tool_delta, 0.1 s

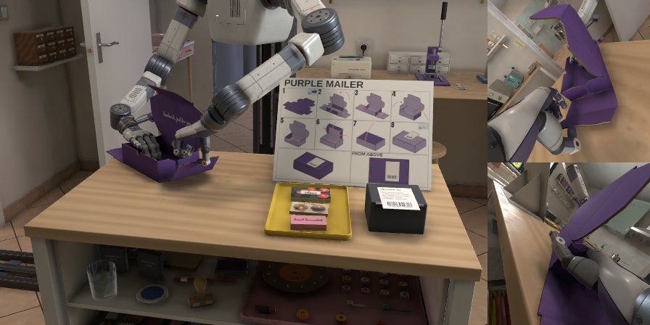R -297 553 1521, 32 85 -43, 48 -53 -70, 5, tips 96 77 61, 20 94 124, 3 100 127, -13 92 121, -39 126 82. L -149 472 1286, -15 99 1, 87 14 -47, 24, tips 17 -20 105, 16 -75 108, 6 -43 74, -10 -41 66, -21 -39 60. Base. Camera 541, 0 34 94, 100 1 0

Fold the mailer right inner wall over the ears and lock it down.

R501495508502502502495t497503500i501498501m501498501r500497500l500500501 L500498501500501500499t502499500i500500500m500500500r500500500l500500500 B500500500
